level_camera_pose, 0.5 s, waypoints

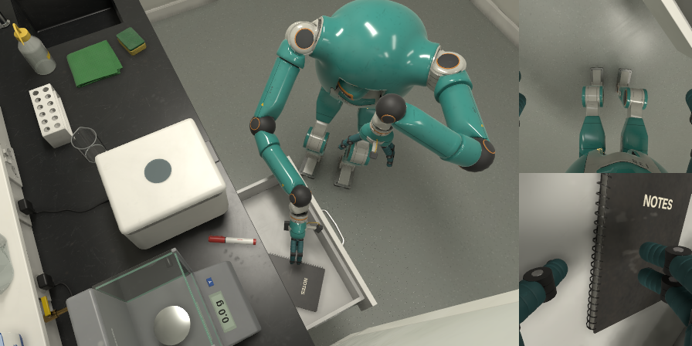R 132 1358 326, -3 79 -61, -6 -61 -79, 57, tips 0 -40 145, 12 35 146, -12 34 146. L 325 1031 553, 0 100 1, -95 -1 32, 126, tips 0 75 145, 12 -74 147, -12 -74 147. Camera 1398, 0 90 43, 100 -1 0
R533839331497579439494439421057t500500500i500500500m500500500 L581758388500600501405499532126t500500500i500500500m500500500

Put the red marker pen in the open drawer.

R534822335498582443494443418054t500503500
